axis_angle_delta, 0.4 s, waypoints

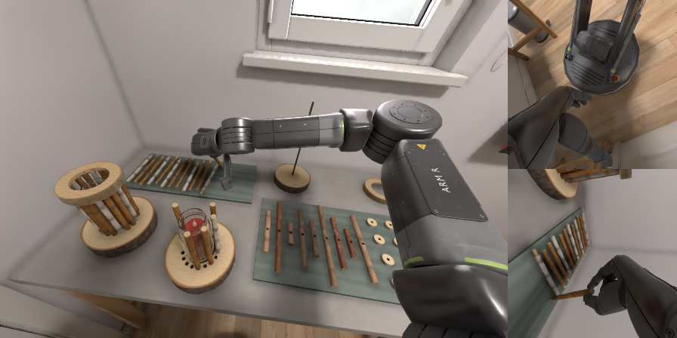R 633 -125 926, 62 -35 -70, 49 87 0, 0, tips 15 36 124, 16 58 125, 6 44 70, -10 40 62, -21 40 56. L 220 262 639, 16 45 -88, 38 79 48, 96, tips 15 12 123, 21 -106 124, 4 -106 125, -13 -107 122, -28 -104 102. Base. Head -24 32. Camera 158 -36 1271, 68 -35 -65, -40 -91 7

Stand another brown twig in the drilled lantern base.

right position: -3.0 2.6 4.0; rotation: 0.55 0.84 -0.01 11.7; gripper: 0.0; thumb: 0.2 1.1 -0.4; index: 0.2 -1.1 -0.4; middle: 0.0 0.0 -0.4; ring: 0.0 0.1 -0.4; little: 0.0 0.1 -0.2
left position: 0.0 0.0 0.0
base: 0.0 0.0 0.0
